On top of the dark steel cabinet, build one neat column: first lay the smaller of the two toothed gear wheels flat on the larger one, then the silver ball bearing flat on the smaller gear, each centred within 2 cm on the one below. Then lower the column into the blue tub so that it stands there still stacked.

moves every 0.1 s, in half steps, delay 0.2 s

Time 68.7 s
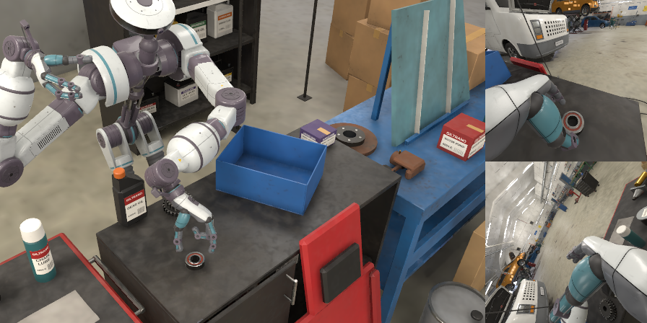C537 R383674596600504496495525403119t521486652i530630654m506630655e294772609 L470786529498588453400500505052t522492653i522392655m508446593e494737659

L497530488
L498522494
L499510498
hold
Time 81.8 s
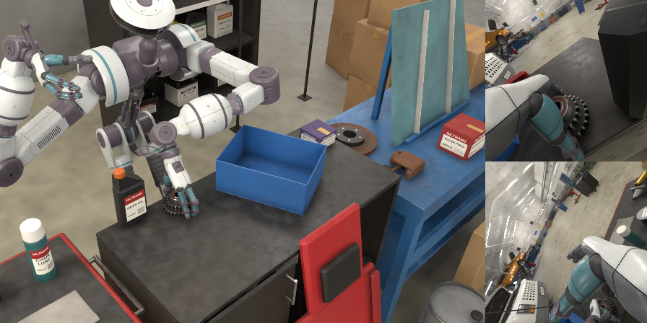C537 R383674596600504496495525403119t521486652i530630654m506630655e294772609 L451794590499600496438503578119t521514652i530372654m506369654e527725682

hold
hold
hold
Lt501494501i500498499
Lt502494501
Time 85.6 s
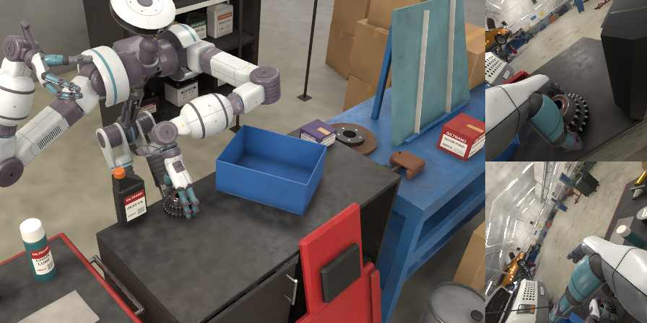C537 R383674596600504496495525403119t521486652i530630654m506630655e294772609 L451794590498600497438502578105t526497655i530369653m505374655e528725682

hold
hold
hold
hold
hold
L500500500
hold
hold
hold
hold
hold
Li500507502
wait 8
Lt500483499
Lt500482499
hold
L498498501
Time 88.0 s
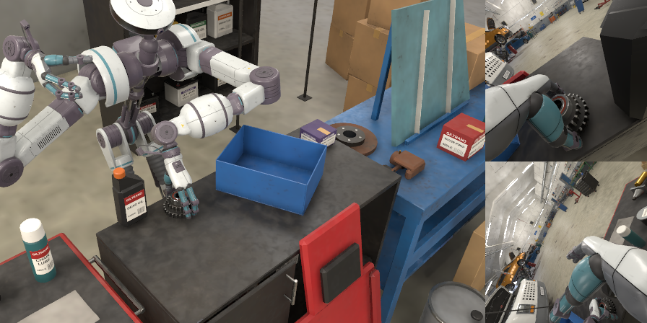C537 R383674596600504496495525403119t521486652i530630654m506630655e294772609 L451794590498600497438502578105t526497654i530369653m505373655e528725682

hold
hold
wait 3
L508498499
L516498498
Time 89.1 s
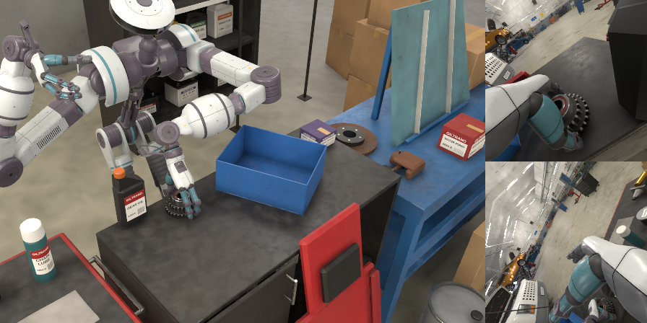C537 R383674596600504496495525403119t521486652i530630654m506630655e294772609 L455794589499600496438502578105t528498653i531370653m505375655e530725684

L544498492e517494519
L538496493
L530496494
L524498495
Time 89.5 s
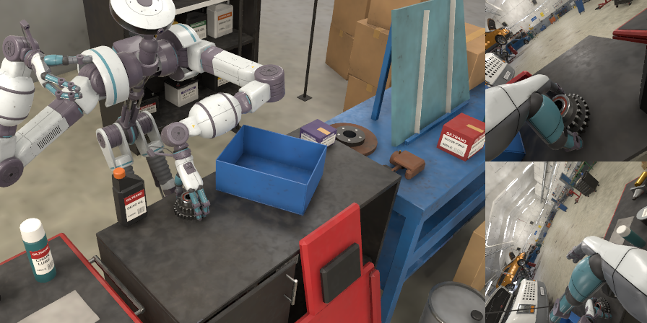C537 R383674596600504496495525403119t521486652i530630654m506630655e294772609 L462794588499600496438502578105t528498653i531370653m505375655e533725688

hold
L508496499
hold
hold
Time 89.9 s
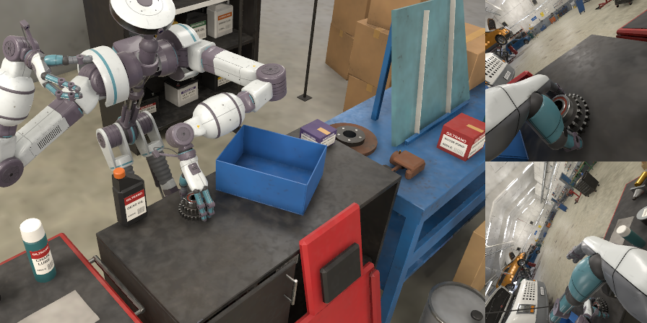C537 R383674596600504496495525403119t521486652i530630654m506630655e295772609 L465794587499600496438502578105t528498653i531370653m505375655e534725689

hold
Lt499490501i500503501m500506501
Lt500501500i500501500m500501500
Li500499500m500499500
hold
L501498497t500499500i500498500m500499500
L500500494t500501500m500498500
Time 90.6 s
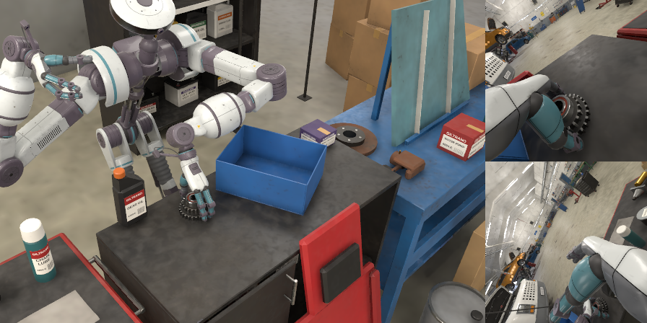C537 R383674596600504496495525403119t521486652i530630654m506630655e294772609 L465793587499600496438502578108t528500653i531369653m505374655e534725689

L501498491t500504500i500497499
L501492491t497508500i499500500m500498500
L500482494t495513498i499501500m500498499
L499474498t494512497i499503501
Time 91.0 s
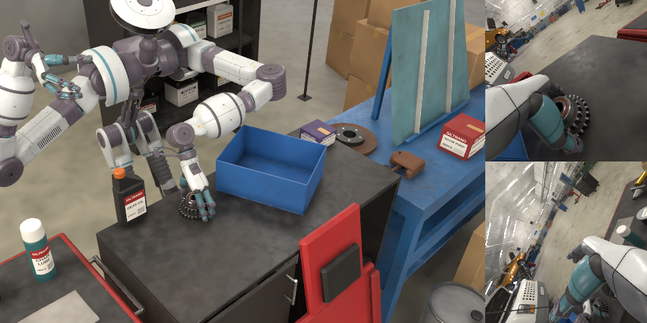C537 R383674596600504496495525403119t521486652i530630654m506630655e295772609 L465793586499600497438502578114t527504653i531367652m505372655e534725689

L503472501501510502500t497506499i500502501
L506472504500520504500t499501500m501499500e522486528
L510476504499528509500t500498501e531490539
L515480505498532510500
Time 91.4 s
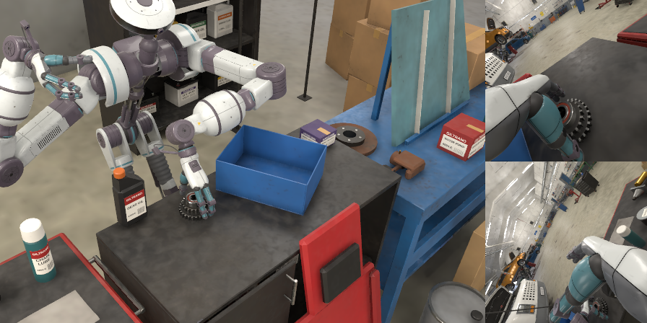C537 R383674596600504496495525403119t521486652i530630654m506630655e295772609 L466788586498600497441501581119t522516651i530369653m505370654e535722691

L518484506498536512500
L521488504500536511500
L525492503500538511500
L526498500499538513500e529518544
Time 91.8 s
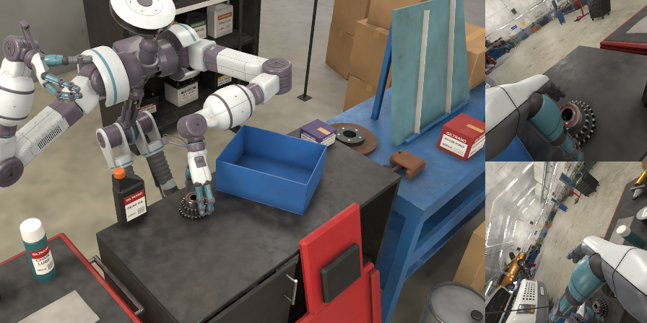C537 R383674596600504496495525403119t521486652i530630654m506630655e294772609 L468784587491600498461499592119t522514652i530371654m506369655e542723700

L528500495499540513500
L529500492499540513500
L528502489499540513500
L526500485499538513500
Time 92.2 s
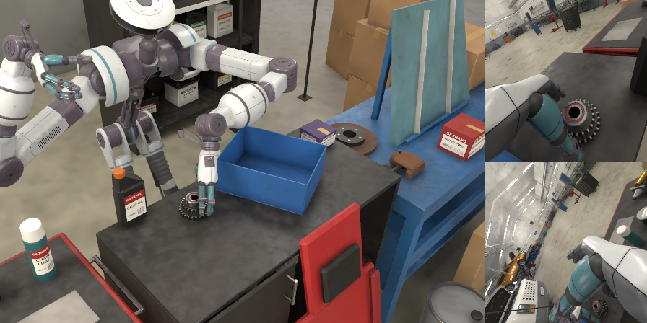C537 R383674596600504496495525403119t521486652i530630654m506630655e295772609 L473783586485599501487497599119t522514652i530371654m506369655e547727707

L523500482498538512500
L520500481498538512500e498530494
L516502480498536512500
L513500479498532512500
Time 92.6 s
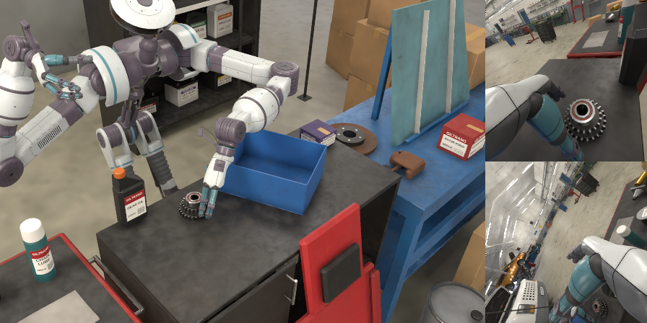C537 R383674596600504496495525403119t521486652i530630654m506630655e294772609 L478784584478597506514497599119t522514652i530371654m506369655e548733708

L507500480499530509500
L501500482499526507500
L500500489500518504500
hold
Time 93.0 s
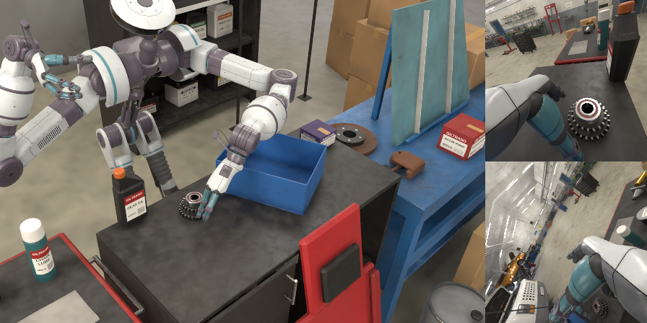C537 R383674596600504496495525403119t521486652i530630654m506630655e294772609 L480784581474596510534499594119t522514652i530371654m506369655e546739705

hold
hold
hold
Lm500502500
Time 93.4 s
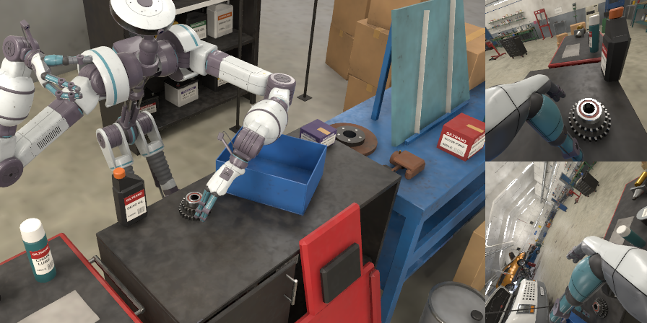C537 R383674596600504496495525403119t521486652i530630654m506630655e294772609 L479783579473595512542500591119t522514652i530371654m506369655e544741703

Li498499499m499521498
Li495499499m500553484
Li493499499m502568455
Li494497498m503550446
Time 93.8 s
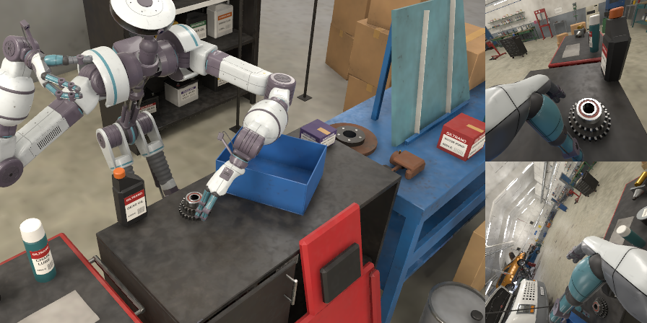C537 R383674596600504496495525403119t521486652i530630654m506630655e294772609 L479784579473595512541500591110t522514652i528373654m505394652e544741703

Lm502524461
hold
Lm500502492
Lm500500494
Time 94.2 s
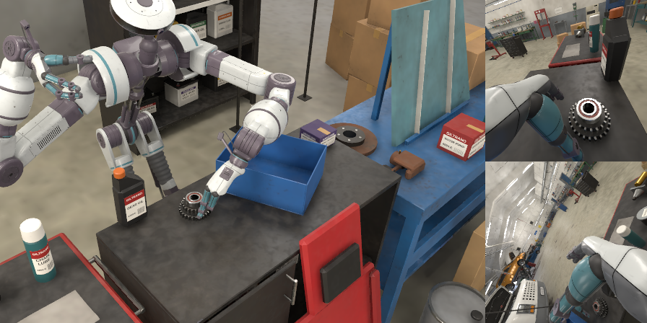C537 R383674596600504496495525403119t521486652i530630654m506630655e294772609 L480784579473595512541500591083t522514652i522375654m508445599e544741703

hold
hold
Le500492500
Le502476499
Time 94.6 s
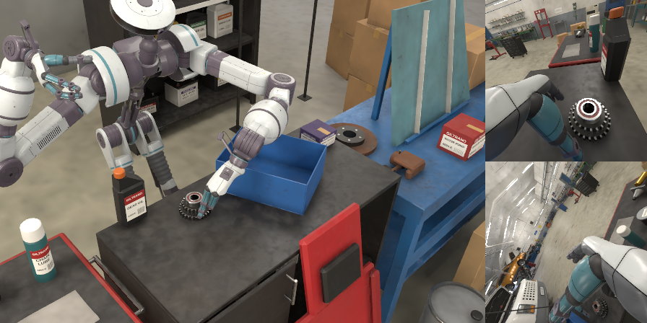C537 R383674596600504496495525403119t521486652i530630654m506630655e294772609 L480784579473595512541500591083t522514652i522376654m508445593e544741703

L499500498e503460501
Le503454501
hold
hold
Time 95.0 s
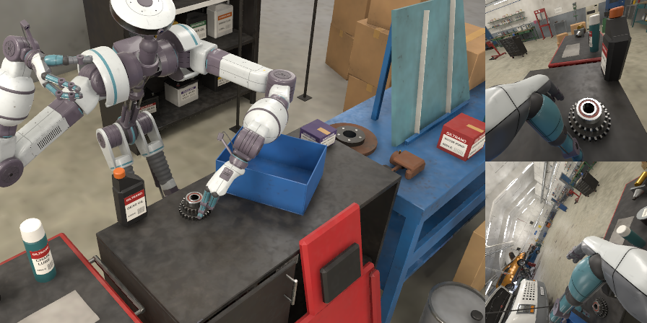C537 R383674596600504496495525403119t521486652i530630654m506630655e294772609 L479784579473595513541500591083t522514652i522376654m508445593e544737703

hold
hold
hold
hold
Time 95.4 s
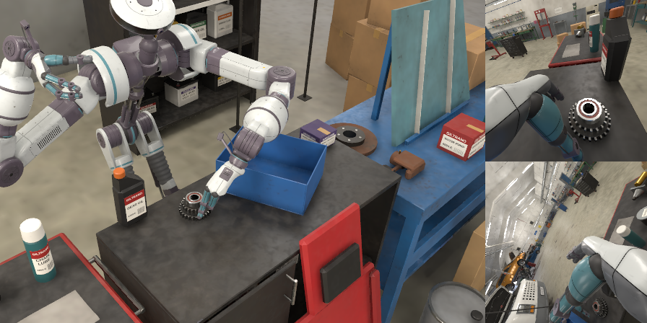C537 R383674596600504496495525403119t521486652i530630654m506630655e294772609 L479784579473596512541500591083t522514652i522376654m508445593e545734703

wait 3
Ri499500500m500492500
Ri496500500m500468494
Ri493500499m501438471
Ri493500499m502436445
hold
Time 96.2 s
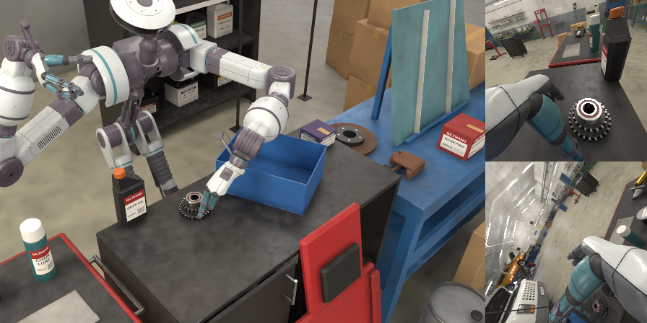C537 R383674596600504496495525403105t521486652i526629653m506595647e294772609 L479784579473596512541500591083t522514652i522376654m508445593e545734703

hold
Rm501497491
Rm501499493
hold
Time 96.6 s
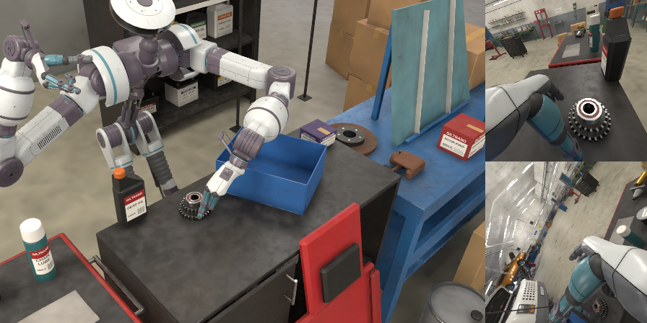C537 R383674596600504496495525403086t521486652i522629653m508555599e294772609 L479784579473596512541500591083t522514652i522376654m508445593e545734703

hold
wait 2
R502500499
R506502500
R510504498501498502500e505498496
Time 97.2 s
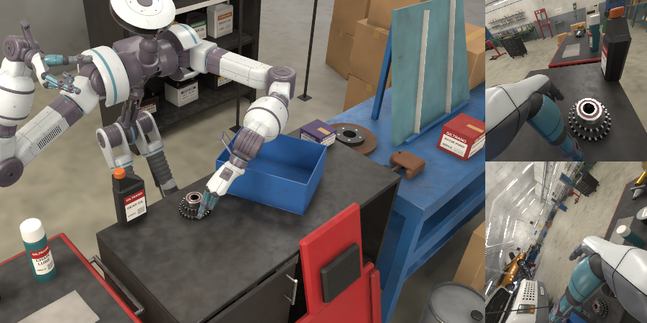C537 R383674596600504496495525403085t521486652i522629653m509554593e294772609 L479784579473596512541500591083t522514652i522376654m508445593e545734703

R514504498e510498492
R516504498501496502500e511498491
R520506496502496504500e511498489
R524506496502496504500e511496489
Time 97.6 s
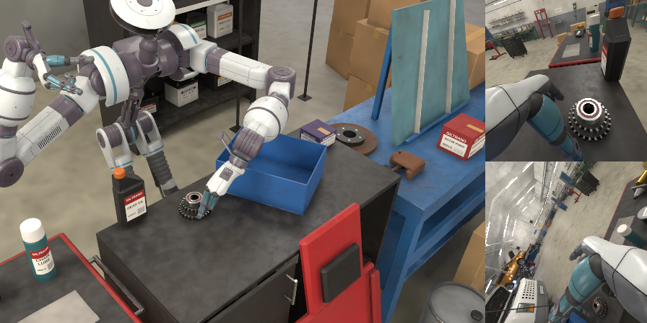C537 R386674596600505497496525403085t521486652i522629653m509554593e296772608 L479784579473596512541500591083t522514652i522376654m508445593e545734703

R529506497502496504500e512494488
R533508497503496503500e514496488
R535510496503494503500e518494486
R538512497502494506500e519494483
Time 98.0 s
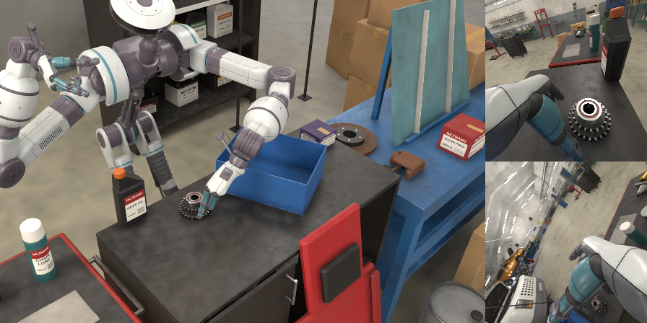C537 R391676595600508500498526403085t521486652i522629653m509554593e298771606 L479784579473596512541500591083t522514652i522376654m508445593e544733703

R542512498500494506500e520492481
R546512501500494506500e523486482
R548514502503492507500e522490480 L501500502
R550514501503492507500e525484481
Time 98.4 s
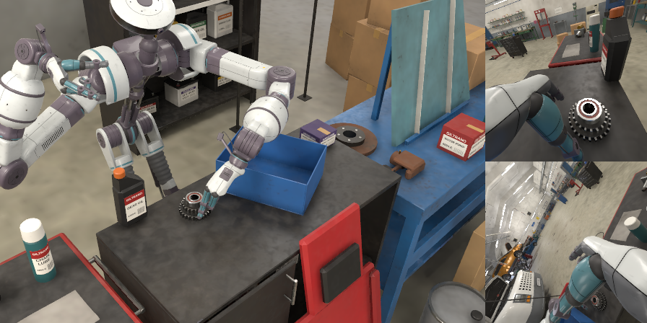C537 R399678595599511504501527404085t521486652i522629653m509554593e302769602 L479784579473596512541500591083t522514652i522376654m508445593e545734703

R553516502501492508500e526488479
R555516503501492508500e528484478
R559518506502492510500e529482477
R560520508500492511500e530478479
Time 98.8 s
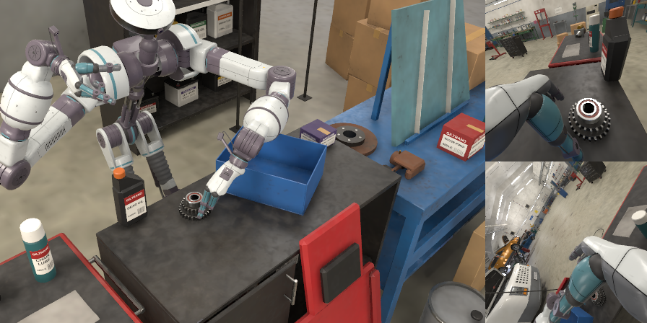C537 R409681596598517510505529404085t521486652i522629653m509554593e307766598 L479784579473596512541500591083t522514652i522376654m508445593e545734703

R560520510500492511500e530478479
R561524511501492513500e529478477
R563522511501492513500e529474477
R564526513499492513500e528474480
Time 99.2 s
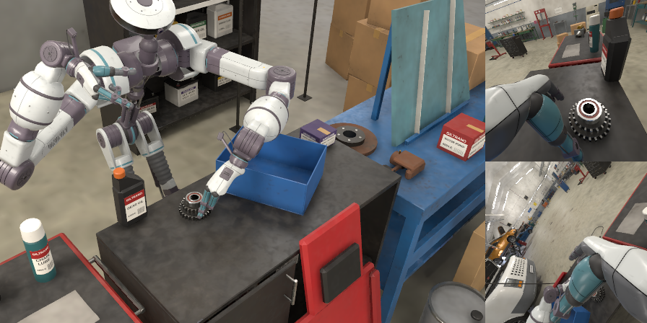C537 R422685598596524516508530405085t521486652i522629653m509554593e313762593 L479784579473595513541500591083t522514652i522376654m508445593e545734703

R563528515499492513500e528472480
R561528516497492514500e528470480
R559530517498492516500e528468480
R559532517498494516500e527464482
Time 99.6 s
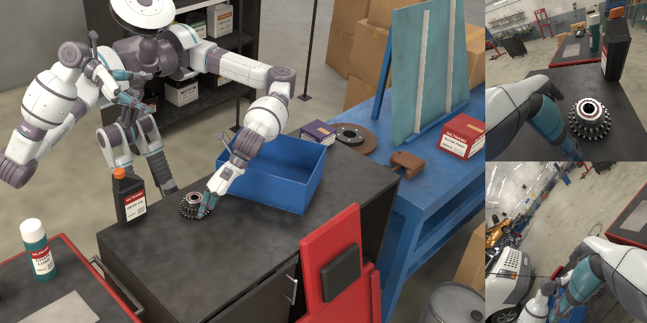C537 R434691601592534521510530405085t521486652i522629653m509554593e318756589 L479784579473595512541500591083t522514652i522376654m508445593e545734703

R557536517498494516500e522466484
R554538516496494517500e524462486
R550538516494496518500e520460485
R547540515494496518500e521458487
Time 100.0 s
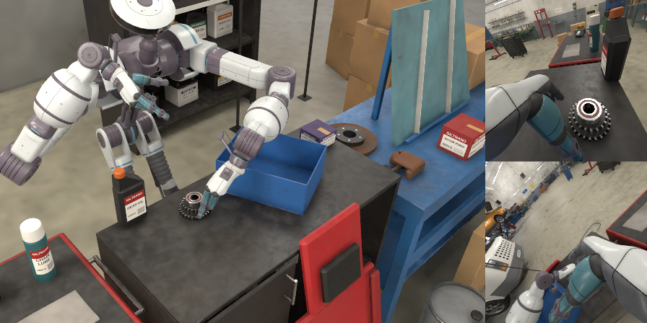C537 R446698604586544524511530405085t521486652i522629653m509554593e324749585 L479784579473595512541500591083t522514652i522376654m508445593e545734703

R544542512494498518500e517460489 L500500500
R541542509495498519500e517458489
R536542509495498519500e518454490
R534546508495498519500e514456492
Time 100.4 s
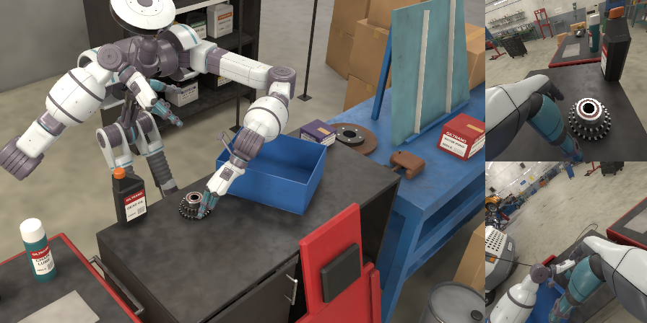C537 R455707607579556524510527404085t521486652i522629653m509554593e328740583 L479784579473595512541500591083t522514652i522376654m508445593e545734703

R528548506492500518500e513458495
R524546501492502518500e511456495
R519546499492502518500e510454498
R516546496492502518500e510458498
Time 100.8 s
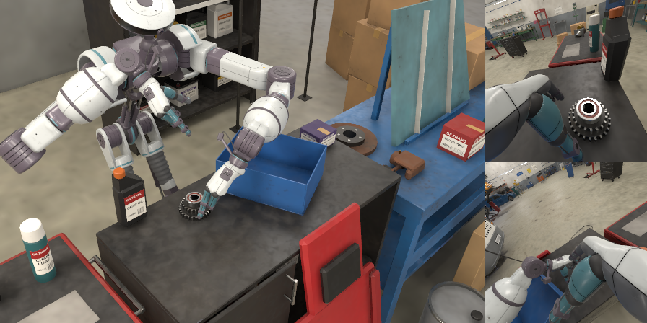C537 R461717608571567522507524403085t521486652i522629653m509554593e331731582 L480784579473596512541500591083t522514652i522376654m508445593e545733703

R510544494492502518500e509456501
R507546491492504518500e504458500
R504544488494504518500e503456503
R499542487494504516500e502456506
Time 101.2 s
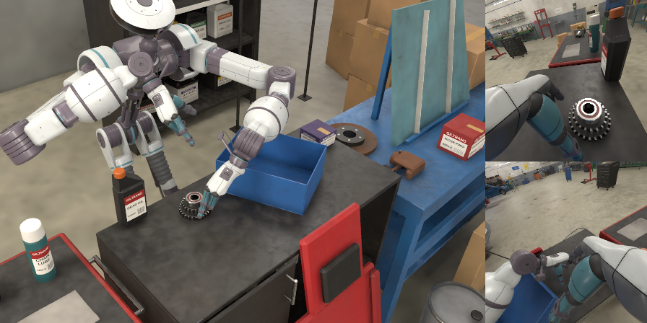C537 R464726607562577517503520402085t521486652i522629653m509554593e332723582 L479784579473595512541500591083t522514652i522376654m508445593e545734703

R496542484494504516500e500458506
R492538482492506516500e500460504
R490536480494506516500e502464504
R488534481494506516500e500466506 Le500498500
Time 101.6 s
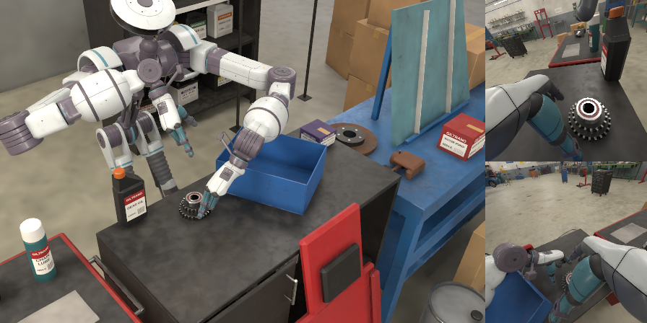C537 R464735604553584512498516401085t521486652i522629653m509554593e332715582 L479784579473595512541500591083t522514652i522376654m508445593e545734703

R485536480493506514500e499468507
R484532478493506514500e499468507
R484526476495506513500e497468508
R482526477495506513500e499472507
